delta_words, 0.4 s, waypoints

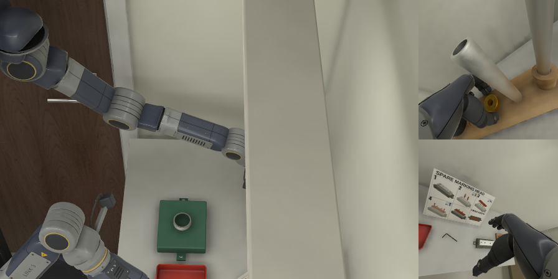R -120 1262 580, 0 100 0, 91 0 -42, 96, tips 15 -12 123, 21 106 124, 4 106 125, -13 107 122, -28 104 102. L 218 1635 1072, 0 100 0, -100 0 -4, 52, tips 15 -13 124, 24 -80 125, 6 -80 125, -9 -40 66, -21 -39 60. Base. Camera 1664, 2 79 61, 100 -2 0

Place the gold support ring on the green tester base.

R right 0 L close 15t500493500i500509500m501509500r500500500l500500500 B500500500
